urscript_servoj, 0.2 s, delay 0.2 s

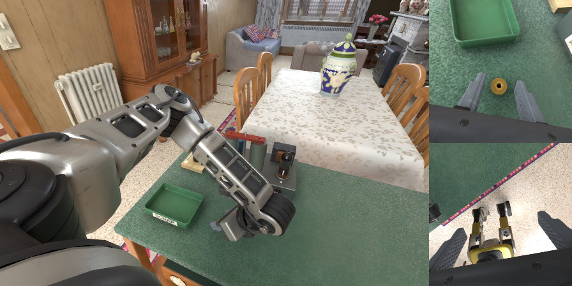R joints 154 32 -120 90 -39 101 -131, 370 -161 1257, 0 0 -100, 0 -100 0, 110. L joints 82 38 -121 111 -118 100 -10, 352 287 811, 1 64 -77, 100 -2 -1, 46. Torso joints 410. Base. Head 45 35. Camera 102 63 1300, 57 58 -57, 71 -70 0
servoj([2.6801, 0.5514, -2.0865, 1.5638, -0.6827, 1.7657, -2.2913]) # right
rq_move(0) # right
servoj([1.4353, 0.6673, -2.1046, 1.9433, -2.0518, 1.7368, -0.1696]) # left
rq_move(149) # left
set_torso([0.410])
set_base([0.000, 0.000, 0.0000])
set_head([0.7928, 0.6115])

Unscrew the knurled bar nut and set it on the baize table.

servoj([1.4048, 0.6539, -2.1161, 1.9122, -2.0762, 1.7111, -0.1645]) # left
set_base([0.000, 0.000, 0.0001])
